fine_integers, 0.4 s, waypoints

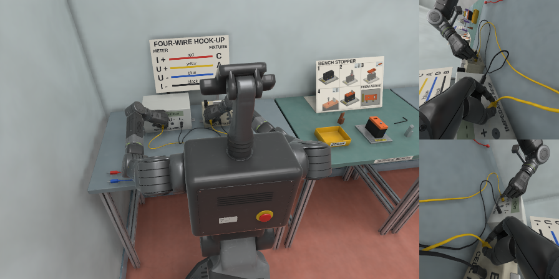R 646 4 58, 49 0 -87, 0 100 0, 0, tips 15 35 124, 16 56 125, 7 45 63, -10 43 56, -22 42 51. L 644 263 59, 54 1 -84, -3 100 0, 1, tips 15 -35 124, 22 -57 126, 6 -45 62, -10 -43 56, -22 -42 50. Base. Camera -481 127 892, 76 -8 -65, -12 -99 -2
64640,389,5779,34,26284,-35,45,1471,3509,12371,1601,5644,12526,692,4463,6260,-982,4292,5601,-2233,4201,5052,64394,26335,5902,-380,25700,75,61,1545,-3535,12429,2158,-5669,12641,637,-4522,6237,-976,-4331,5570,-2249,-4208,5036,0,0,0

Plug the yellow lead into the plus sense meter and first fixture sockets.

64576,330,5764,40,26287,-51,6,1646,5013,11868,1900,4048,11928,688,4461,6245,-995,4263,5590,-2208,4204,5040,64185,26326,5823,-336,25737,78,28,1701,-4950,12017,1869,-4198,12103,635,-4524,6228,-990,-4255,5647,-2225,-4209,5021,-8,-1,1
